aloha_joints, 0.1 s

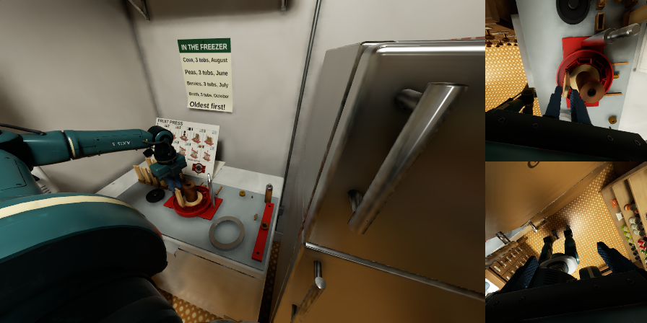R joints 150 45 -98 108 -38 108 -106, 282 -176 516, 0 1 -100, -9 -100 0, 110. L joints 28 97 -41 101 -87 76 -85, 345 527 160, 0 0 -100, 100 -3 0, 17. Torso joints 488. Base. Head 34 34. Camera 103 50 586, 69 47 -55, 56 -83 0
[0.487, 1.687, -0.724, 1.754, -1.510, 1.320, -1.489, 0.16, 2.616, 0.783, -1.717, 1.884, -0.661, 1.888, -1.847, 1.00, 0.488, 0.000, 0.000, 0.000, 0.595, 0.586]

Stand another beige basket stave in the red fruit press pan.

[0.561, 1.806, -0.765, 1.764, -1.408, 1.347, -1.569, 0.23, 2.617, 0.782, -1.716, 1.882, -0.660, 1.890, -1.846, 1.00, 0.488, 0.000, 0.000, 0.000, 0.593, 0.586]
